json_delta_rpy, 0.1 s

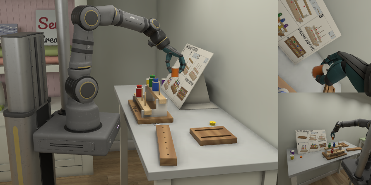R 413 237 196, 5 -20 -98, 97 24 0, 28, tips 13 18 104, 20 59 105, 6 59 105. Base. Camera 424 -1147 465, -12 96 -26, 99 12 0

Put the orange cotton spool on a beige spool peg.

{"arm": {"position": {"x": -13.4, "y": -0.4, "z": 0.9}, "rotation": {"roll": 0.2, "pitch": 0.1, "yaw": -6.5}, "grip": 0.16}}
